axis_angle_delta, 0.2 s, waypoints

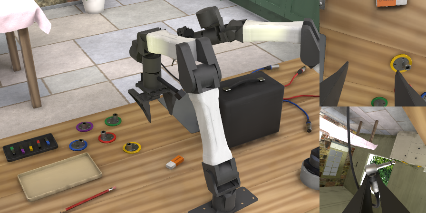R 608 100 192, 75 55 -37, -67 58 -47, 13. L 397 294 116, 2 0 -100, 0 100 0, 75. Camera -696 940 924, 73 -43 -52, -52 -85 -2

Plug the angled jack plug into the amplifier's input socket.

right position: 0.4 1.0 0.9; rotation: -0.50 -0.78 0.38 10.2; gripper: 0.3
